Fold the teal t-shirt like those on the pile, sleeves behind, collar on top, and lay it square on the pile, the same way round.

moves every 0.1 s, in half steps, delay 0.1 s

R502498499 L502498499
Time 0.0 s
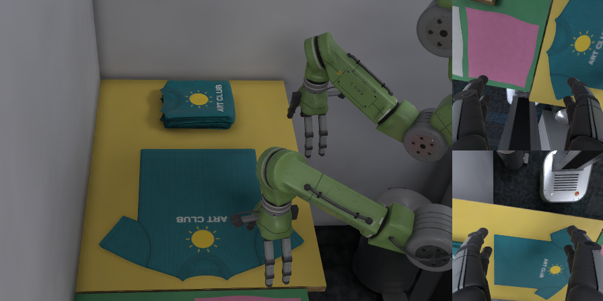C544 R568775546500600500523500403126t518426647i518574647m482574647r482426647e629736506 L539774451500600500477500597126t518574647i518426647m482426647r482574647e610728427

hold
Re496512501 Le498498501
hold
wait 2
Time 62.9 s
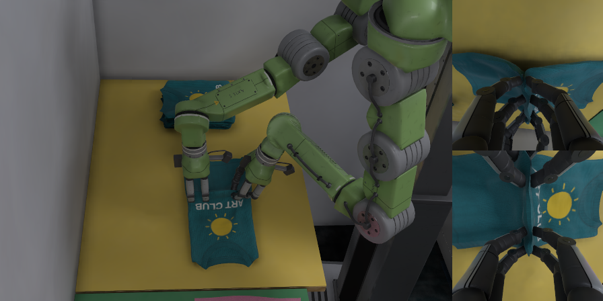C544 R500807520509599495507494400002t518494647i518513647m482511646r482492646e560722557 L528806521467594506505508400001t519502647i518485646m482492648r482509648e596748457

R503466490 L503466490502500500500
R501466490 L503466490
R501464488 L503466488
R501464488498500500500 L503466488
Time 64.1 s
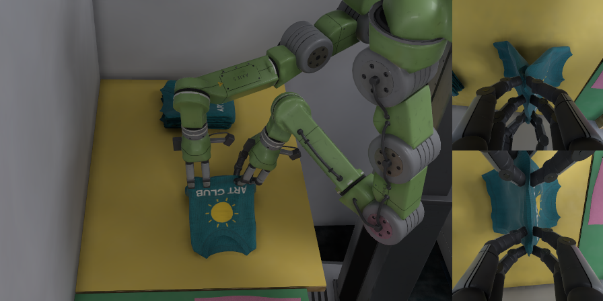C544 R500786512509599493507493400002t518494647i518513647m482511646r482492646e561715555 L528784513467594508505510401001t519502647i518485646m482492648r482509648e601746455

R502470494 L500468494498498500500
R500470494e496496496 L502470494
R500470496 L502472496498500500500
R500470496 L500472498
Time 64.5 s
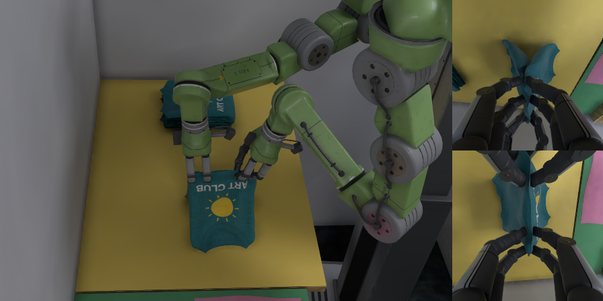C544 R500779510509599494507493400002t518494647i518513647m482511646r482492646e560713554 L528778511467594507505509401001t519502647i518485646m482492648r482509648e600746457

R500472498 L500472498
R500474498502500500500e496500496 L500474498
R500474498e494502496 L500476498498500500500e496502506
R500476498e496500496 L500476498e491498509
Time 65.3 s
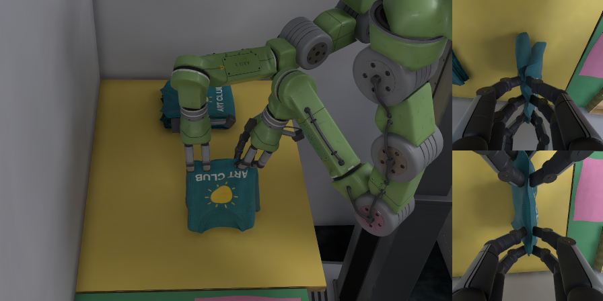C544 R500768509509599494507494400002t518494647i518513647m482511646r482492646e559711553 L528767510467594506505508400001t519502647i518485646m482492648r482509648e597745460

R500484500 L500484500
R502490500
hold
L504498502
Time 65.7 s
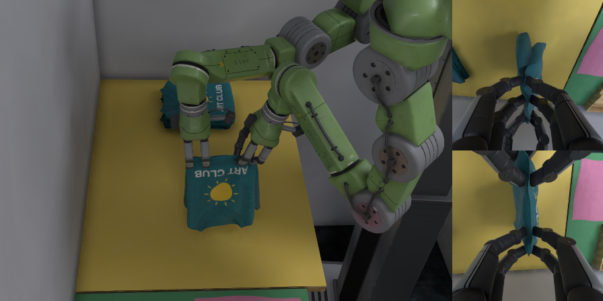C544 R499765508509599495507495400002t518494647i518513647m482511646r482492646e558710553 L527764510467594505506507400001t519502647i518485646m482492648r482509648e595745462

hold
hold
hold
hold
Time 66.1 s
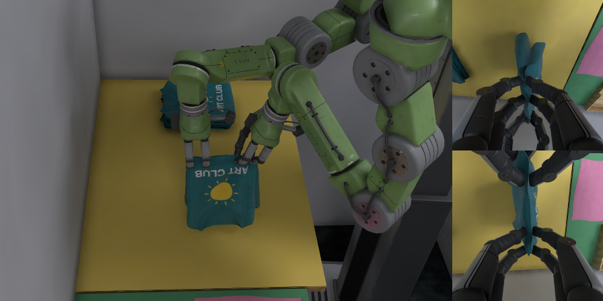C544 R499765508509599495507495400002t518494647i518513647m482511646r482492646e559710553 L527764510467594505506507400001t519502647i518485646m482492648r482509648e595745462

hold
hold
hold
hold
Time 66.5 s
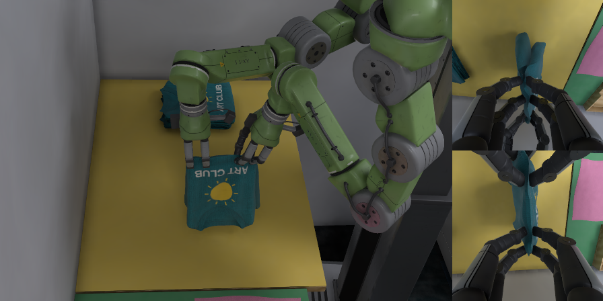C544 R499765508509599495507495400002t518494647i518513647m482511646r482492646e558710553 L527764510467594505506507400001t519502647i518485646m482492648r482509648e595745462

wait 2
R502498502
R500496504500504500500 L500498500500502500500
R497494508500506500500 L498494500500504500500
R497492508500506500500 L498492502500506500500
R497492510500508500500 L496492502500506502500e500494504
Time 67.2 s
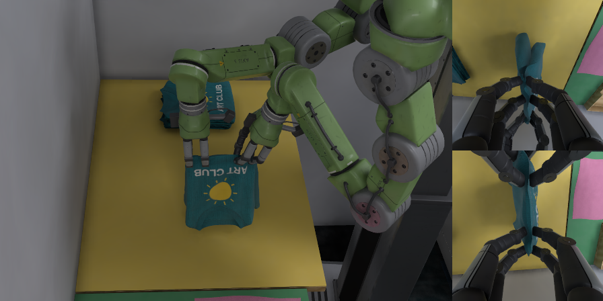C544 R499765509509599495504495400002t518494647i518513647m482511646r482492646e558710553 L527764510468594505504507400001t519502647i518485646m482492648r482509648e595745462

R495492510500508500500 L496492502500508502500e500494504
R495492512500508500500 L494492502500508500500
R493492512500510500500 L494490502500510500500
R493490512500510500500 L492490501500510500500t499469477
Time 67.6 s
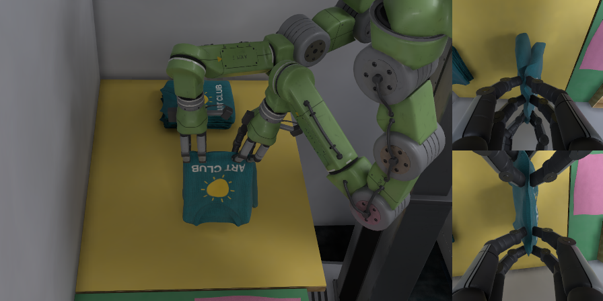C544 R497763511509599495499495400002t518494647i518513647m482511646r482492646e558709554 L525762510468594507499507400001t519502647i518485646m482492648r482509648e594744463

R491490513500512500500 L490490503500510500500
R491490515500512500500 L490490503500512500500
R491490515500512500500 L490490503500514502500
R489490517500512500500 L488490503500514502500
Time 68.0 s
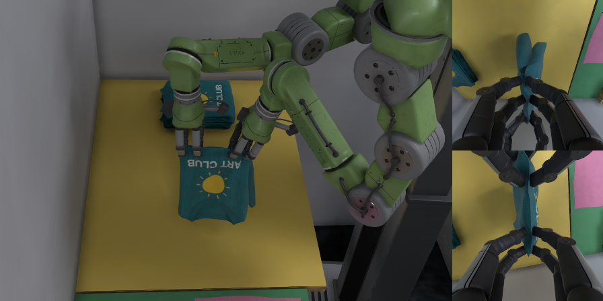C544 R495761514509599494490495401002t518494647i518513647m482511646r482492646e557709554 L523760511469594510490507401001t519502647i518485646m482492648r482509648e593744465

R489488517500514502500 L486490503500512500500
R489490517500514502500 L486490505500512500500
R487490519500514500500 L486490505500514500500
R485490519500516500500 L484492505500516500500
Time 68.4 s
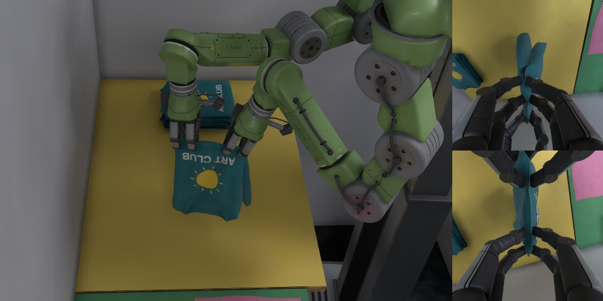C544 R492759517507599493480494402002t518494647i518513647m482511646r482492646e556708556 L520758512469594513480507402001t519502647i518485646m482492648r482509648e590744468

R485492519502516500500 L482492505500516502500
R485492521502516500500 L480492507500516502500
R487494521500516500500 L480492507500516500500
R484494523500518500500 L480494507500516500500
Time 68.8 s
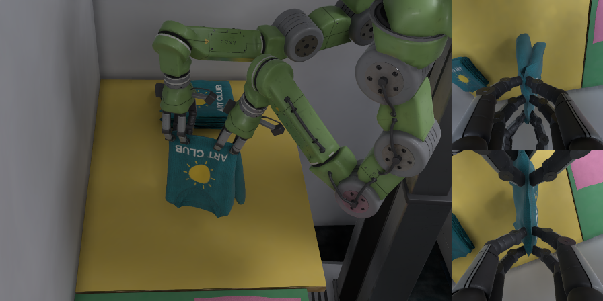C544 R488758522507600493469495405002t517494647i518512647m482511646r482492646e554708557 L515757513471594517469507405001t519502647i518485646m482492648r482509648e587743471

R482492525500518500500 L477492509500516500500
R482492523500516500500 L475492508498518502500
R480494525500518500500 L473492508498518502500
R480494525502518502500 L473494508500518502500
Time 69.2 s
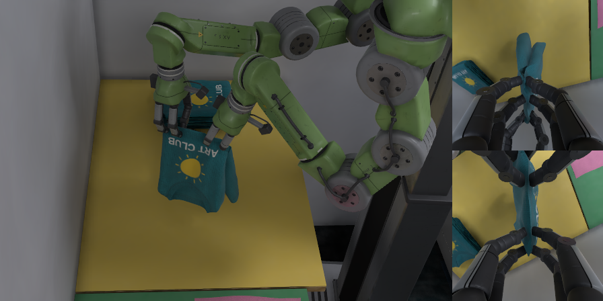C544 R484756527506599492457495410002t517494647i518512647m482511646r482492646e552708558 L510755515473594519457506410001t519502647i518485646m482492648r482509647e581742474

R480494525502518502500 L471494510500518502500
R480494525502518500500 L469494510500518502500
R478492525502518500500 L469492510500518502500
R478494525500518500500 L469494510498518502500
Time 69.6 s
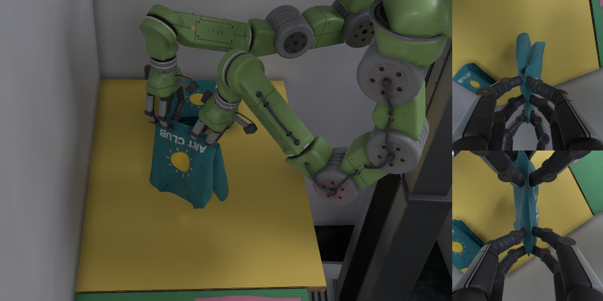C544 R479755532505600492445496416002t517494647i518512647m482511646r482493646e549707559 L503754517476594523445506417001t519502647i518485646m482492648r482509647e574741477

R478494525500518500500 L467494512498516502500
R480496527502518500500 L467494512500516502500
R478494527502518500500 L467494512500518502500
R478494525502518500500 L467494512500518502500
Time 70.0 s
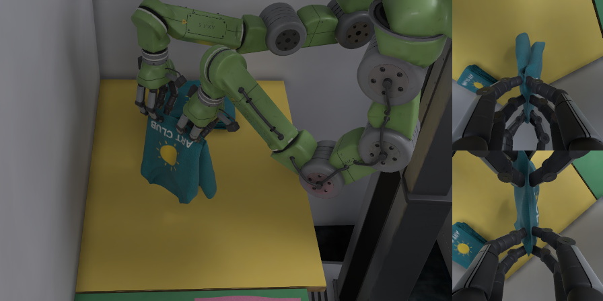C544 R474755538504600492435497424002t517494647i518512647m482511646r482493646e545707561 L495753519478594525435504424001t519502647i518484646m482492648r482509647e567739479

R479496523502518500500 L467496512500516502500
R478496525502518500500 L467496512500516502500
R478496525502516500500 L467496512500516504500
R481496523502516500500 L467496512500516504500
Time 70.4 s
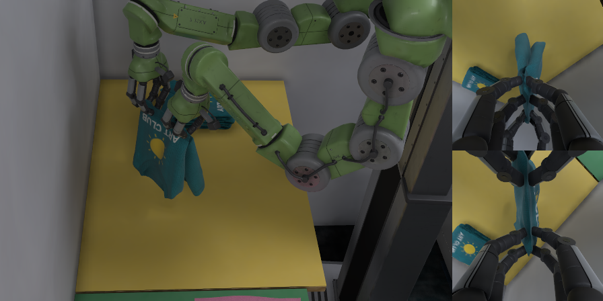C544 R468754543503600493425498434002t517494647i518512647m482511646r482493646e541706562 L487753522481594527425504434001t519501647i518484646m482492648r482509647e559737482

R481496523500516500500 L469496512498516502500
R481496521500516500500 L469496512500516502500
R483498519502514500500 L471496512500514502500
R483498519502514500500 L471496510500512504500
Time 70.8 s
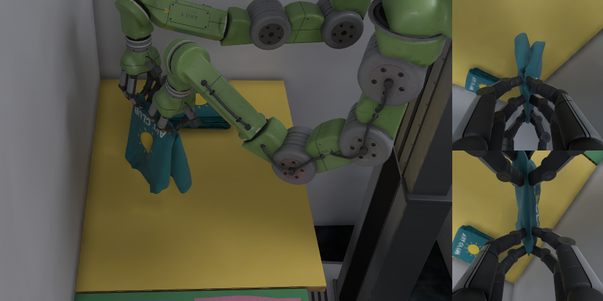C544 R463753549503600493417499444002t516494647i518512647m482511646r482493646e536705564 L479752525483594529417502444001t519501647i518484646m482492648r482509647e550733485

R485496517502512500500 L473498510500512504500
R487496515500512500500 L475498510500512502500
R487498515500512500500 L479498511500512502500
R489498513502510500500 L482496507500510502500
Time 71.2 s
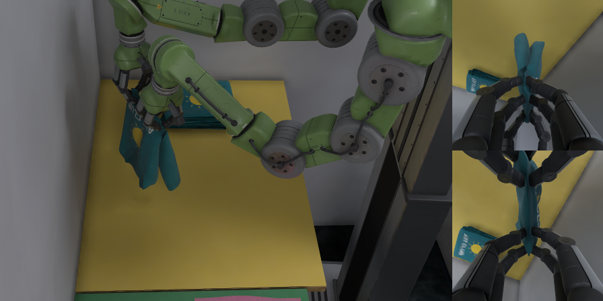C544 R459753552503600493413499451002t516494647i518512647m482511646r482493646e534704565 L473752528484594530413501451001t519501647i518484646m482492648r482509647e546732486

R494498508 L490496503
R500498502500502500500
hold
hold
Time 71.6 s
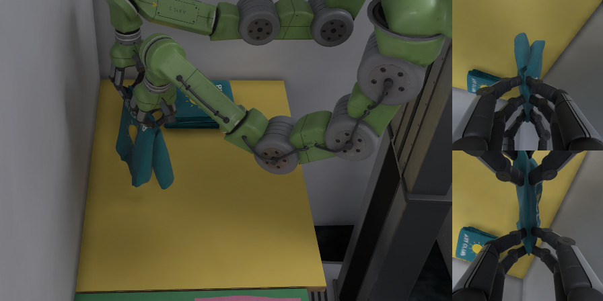C544 R457753554503600494411500455002t516494647i518512647m482511646r482493646e532703565 L470752529485594530411500455001t519501647i518484646m482492648r482509647e544730487

hold
hold
hold
hold
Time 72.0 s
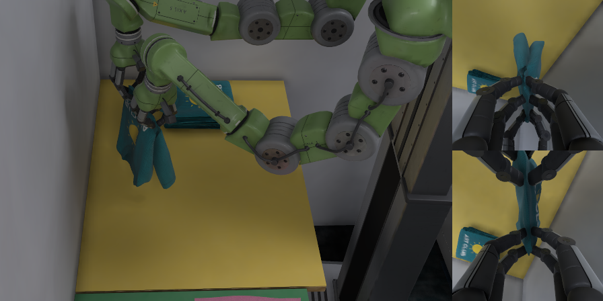C544 R457753554503600494411500455002t516494647i518512647m482511646r482493646e532703565 L470752529485594530411500455001t519501647i518484646m482492648r482509647e544730487

B502499492
B505496478
B509492461
L500500506 B511489448
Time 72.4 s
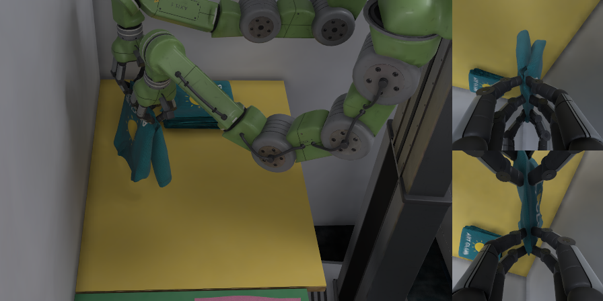C544 R458753561503600494409500459002t516494647i518512647m482511646r482493646e532703568 L470752535486594531409500459001t519501647i518484646m482492648r482509647e542730489

B514487438
Ri500456468 B515486434
B515486433
B513487437
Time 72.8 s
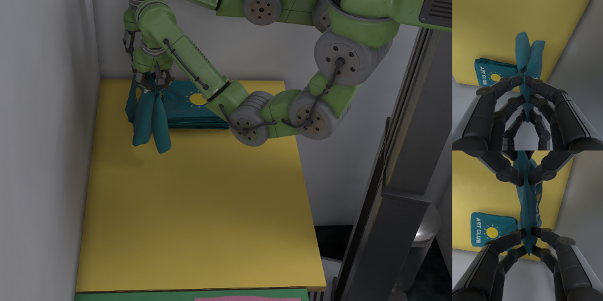C544 R462754595502600493403500477002t516494647i518512647m482511646r482493646e536703586 L468752568492594533403500477001t519501647i518484646m482492648r482508647e532730507

Rt503533477 B512489446
B509492458
B505495474
hold
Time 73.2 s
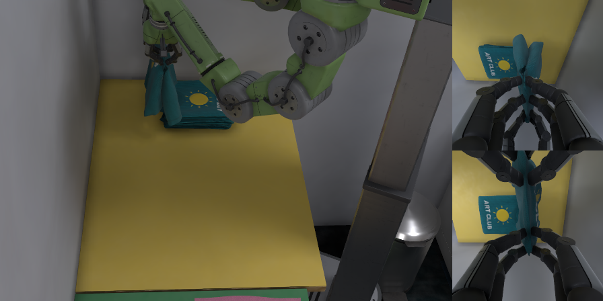C544 R471753621500600493400500492002t516494647i518511647m482511646r482493646e543704602 L473752593497594534400500492001t519501646i518484646m482492648r482508647e526730524

hold
hold
hold
hold
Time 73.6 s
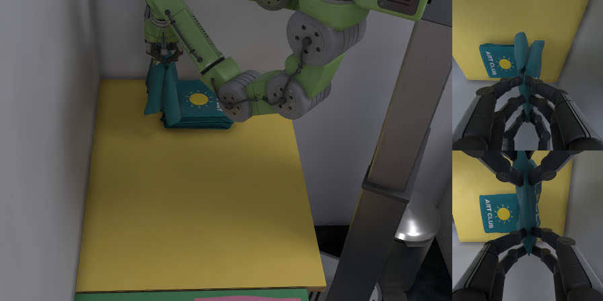C544 R471753621500600493400500492002t516494647i518511647m482511646r482493646e544703603 L473752593497594534400500492001t519501646i518484646m482492648r482508647e525730526

hold
hold
hold
R503498497
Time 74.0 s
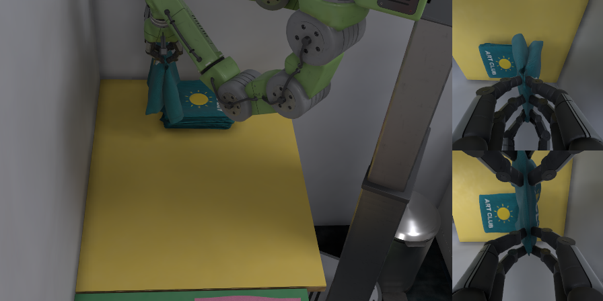C544 R471753622500600493400500492002t516494647i518511647m482511646r482493646e544703603 L473752593498594534400500492001t519501646i518484646m482492648r482508647e525730526

hold
hold
hold
hold
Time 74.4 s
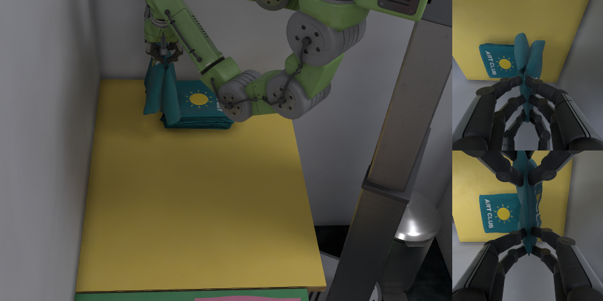C544 R471753621500600493400500492002t516494647i518511647m482511646r482493646e544704603 L473752593497594534400500492001t519501646i518484646m482492648r482508647e525730526

hold
hold
hold
hold
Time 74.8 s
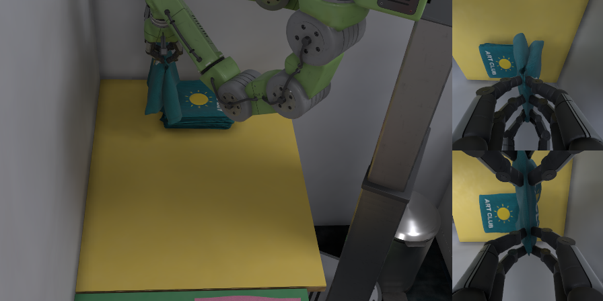C544 R471753621500600493400500492002t516494647i518511647m482511646r482493646e544704603 L473752593497594534400500492001t519501646i518484646m482492648r482508647e525730526

hold
hold
hold
hold
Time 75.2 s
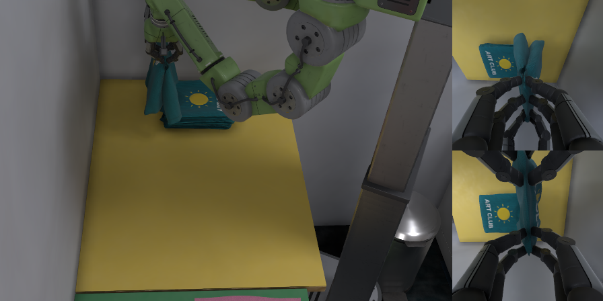C544 R471753621500600493400500492002t516494647i518511647m482511646r482493646e544704603 L473752593497594534400500492001t519501646i518484646m482492648r482508647e525730526

hold
R497498503 L497498503
R492498507 L490500508
R489498510 L487500511503500501500
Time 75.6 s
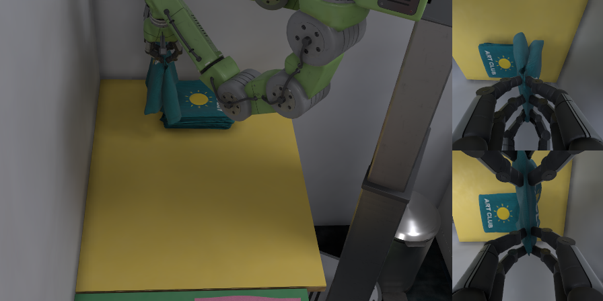C544 R470753622500600493400500492002t516494647i518511647m482511646r482493646e544703603 L473752594497594534400500492001t519501646i518484646m482492648r482508647e525730527

R487498513 L487500511
R487498513503502501500 L487500511
R487498511 L487500511502502499500
R487498511 L487500511
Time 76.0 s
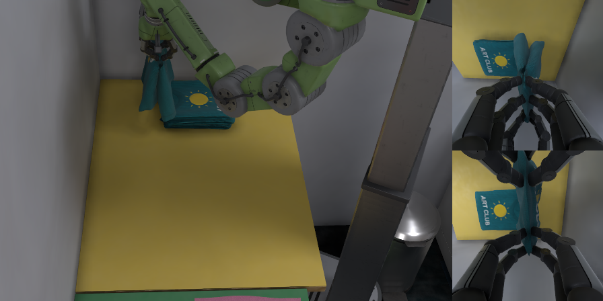C544 R467753625500600494400500493002t516494647i518511647m482511646r482493646e541702605 L469753597497594535400500492001t519501646i518484646m482492648r482508647e523729528

R487500511502500499500 L487500511
R489500510 L486502509
R488500508 L486500509
R488500508 L490502508
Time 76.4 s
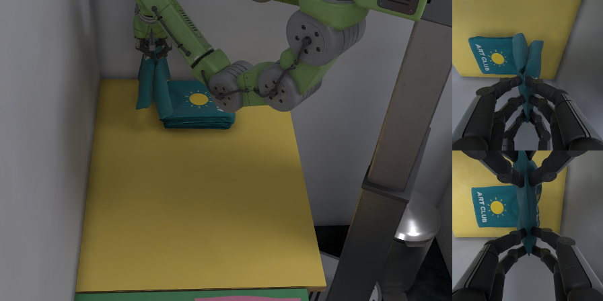C544 R464754627501600495400500493002t516494647i518511647m482511646r482493646e537700606 L466753599498594535400500493001t519501646i518484646m482492648r482508647e520727530

R490502508 L490502508503500501500
R494504506 L491504505
R493506504 L493506504
R493508504 L493510504
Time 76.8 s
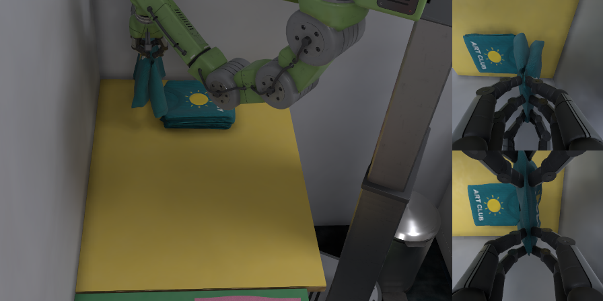C544 R461755629501600495400500493002t516494647i518511647m482511646r482493646e534699608 L463755601497593536400500493001t519501646i518484646m482492648r482508647e518726531

R495510504 L493512504
R497514503 L496514501
R499514503 L498514501
R503512501501502502500 L503514501
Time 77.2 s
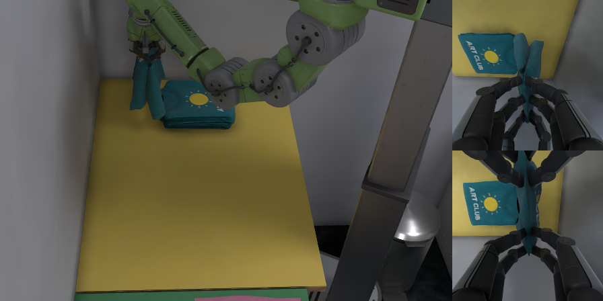C544 R459758630501600495400500493002t516494647i518511647m482511646r482493646e533699609 L461758602498593536400500493001t519501646i518484646m482492648r482508647e518726532

R508512499 L506512500
R516512497501500502500 L514512497499500503500
R520512497501500504500 L518512498499500504500
R523514500499500504500 L523514499
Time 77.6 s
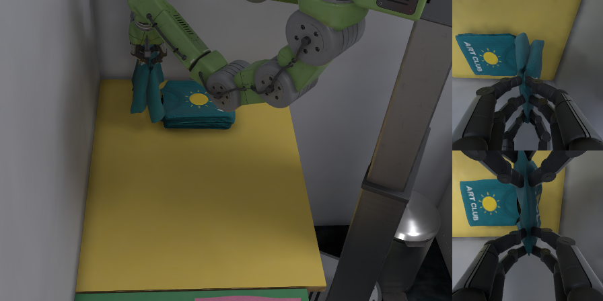C544 R461761631499600495400499493002t516494647i518511647m482511646r482493646e534702609 L463761603496593536400499493001t519501646i518484646m482492648r482508647e519727531

R523514500 L525514500501500504500
R522514501499502503500 L523514500499500504500
R523514500499502504500 L521516499499502504500
R525514500 L523516499
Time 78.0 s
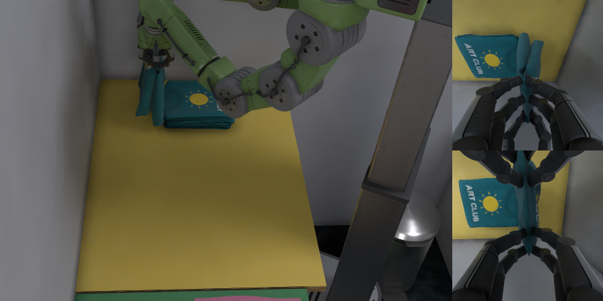C544 R465764631497600494400496493002t516494647i518511647m482511646r482493646e539707608 L467764603494593536400496492001t519501646i518484646m482492648r482508647e523731530

R525516500501500502500 L525516500499500504500
R525516500501500504500 L525514500
R527514499499500504500 L527514499501500504500
R527514499499500504500 L527514499501500504500
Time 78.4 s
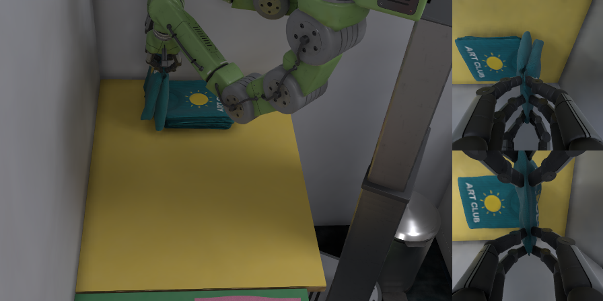C544 R470768631494600495400493493002t516494647i518512647m482511646r482493646e546712607 L472768603491593535401493492001t519501646i518484646m482492648r482508647e528734528

R527514499 L527516499499500504500
R527516499499502503500 L525516500
R525516500499502504500 L525514500499502504500
R523514500 L525514498
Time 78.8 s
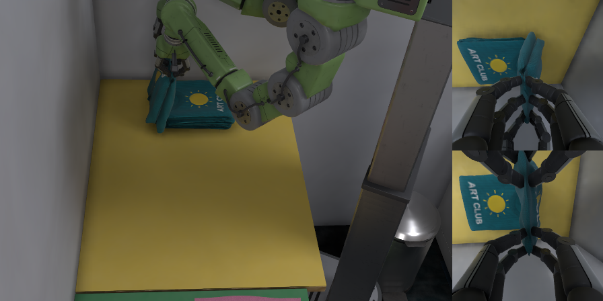C544 R477772632490599494401490493002t516494647i518512647m482511646r482493646e554718605 L478772604488593535401490493001t519501646i518484646m482492648r482508647e534737525

R525512498499500503500 L525514498501500504500
R525512498499500504500 L523512499
R523512499 L523512499499500503500
R521512499501500502500 L521512499499502504500
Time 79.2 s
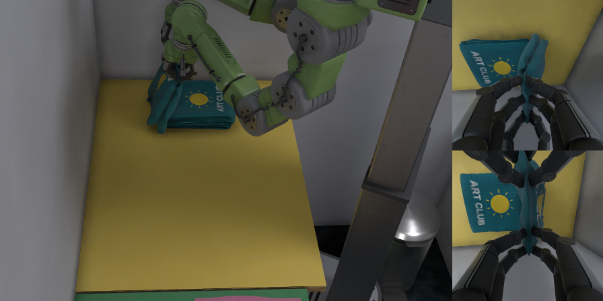C544 R481775632488599494401488493002t516494647i518512647m482511646r482493646e558721604 L483775604486593535401488492001t519501646i518484646m482492648r482508647e537739523

R519512500499500503500e520506495 L519512500
R519512500499500504500e520508495 L519512500501500502500
R519512500e520510495 L519510500
R518510498501502502500e517510494 L518510498499500503500
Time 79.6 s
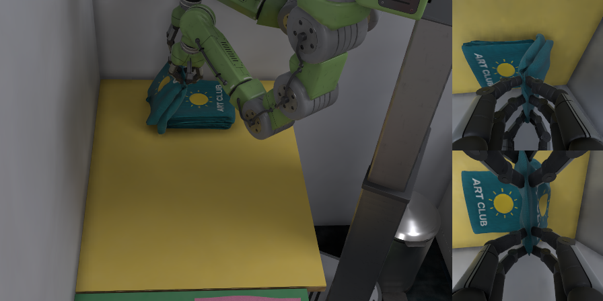C544 R485778632486599494401485493002t516494647i518512647m482511646r482493646e563723603 L487778604484592535401486493001t519501647i518484646m482492648r482508647e540740522

R516508499e515508495 L516508499499500504500
R516510499499500503500e516508497 L516508499
R515508499e514506497 L516508499501500502500
R515506499501500502500 L514506497
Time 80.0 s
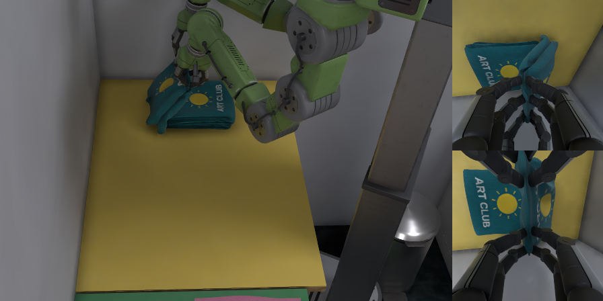C544 R488780632484599493402484493002t516494647i518512647m482511646r482493646e567726602 L490780604482592535402484493001t519501647i518484646m482492648r482508647e542741520

R513506500 L512506498501500502500
hold
L504500499
hold
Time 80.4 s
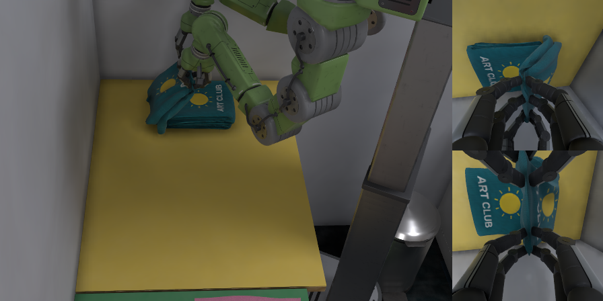C544 R490782632484598494402483493002t516494647i518512647m482511646r482493646e569727601 L492781605481592535402483492001t519501647i518484646m482492648r482508647e544742519

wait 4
R503498497
hold
R501498497
hold
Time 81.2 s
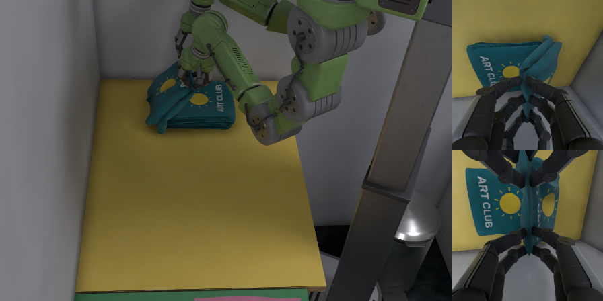C544 R490782632484598494402483493002t516494647i518512647m482511646r482493646e569727601 L492781605481592535402483492001t519501647i518484646m482492648r482508647e544742519

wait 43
R506500498499502503500 L506502498499502503500
R512504498499502504500 L512504498
R516506499 L516506499501500504500
R516506499501500504500 L518508498501500504500
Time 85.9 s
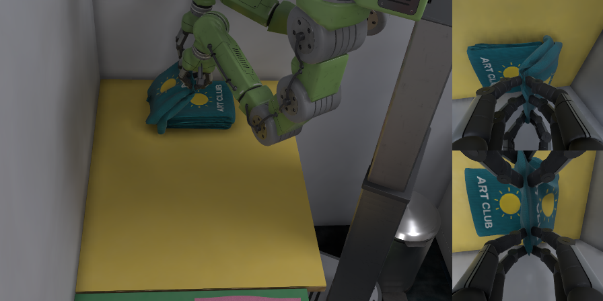C544 R491782632482598493402482493002t516494647i518512647m482512646r482493646e571727601 L493782605481592534402482493001t519501647i518484646m482492648r482508647e544742519

R517508501499500504500 L518510498499500504500
R519510500499500504500 L518508498
R521510499 L519508500499500504500
R521512499499500504500 L519510500
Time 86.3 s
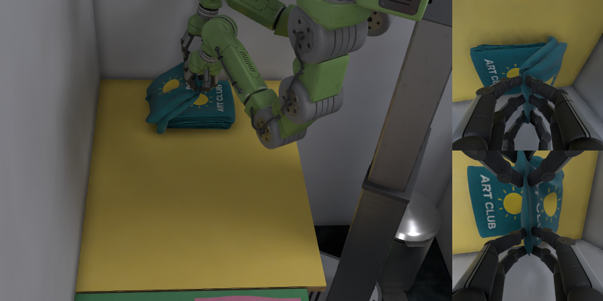C544 R494784633479598493402479493002t516494647i518512647m482512646r482493646e575729599 L497784605478591534402479493001t519501647i518484646m482492648r482508647e547743517

R521512499499500504500 L521512499501500504500
R523512499499500504500 L523512499500500506500
R523512499499502504500 L523512499
R523512499499502504500 L523512500499502504500
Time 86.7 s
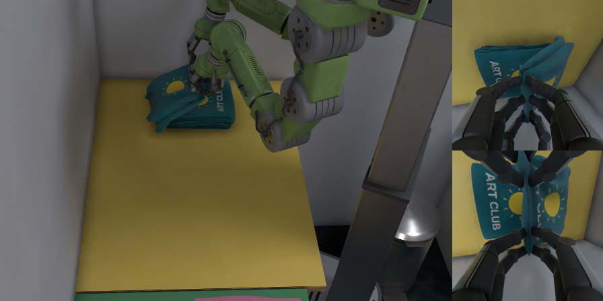C544 R499787633477597493403476493002t516494647i518512647m482512646r482493646e580731598 L501787605475591534403476493001t519501647i518484646m482492648r482508647e549744515

R522514501499500504500 L523514500499502504500
R522514501499500504500 L521514499501500504500
R521512499502500506500 L521514499499500504500
R523514499502500506500 L523512499499500504500
